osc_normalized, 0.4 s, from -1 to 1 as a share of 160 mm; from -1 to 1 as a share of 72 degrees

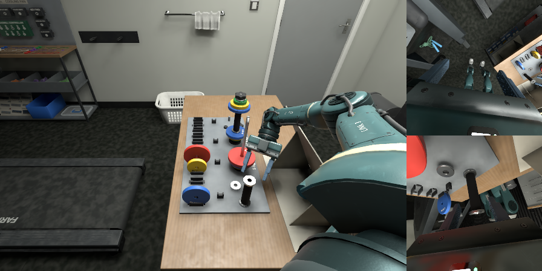R 362 -460 127, -30 68 -67, -92 -40 0, 64. L 547 180 496, 0 0 -100, 0 -100 0, 110. Base. Head -36 39. Camera 98 -51 658, 63 -46 -63, -59 -81 0

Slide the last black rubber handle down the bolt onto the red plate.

[-0.034, 0.101, -0.095, 0.000, 0.000, 0.000, 0.06, 0.000, 0.000, 0.000, 0.000, 0.000, 0.000, -1.00, 0.000, 0.000, 0.000, 0.000, 0.000]
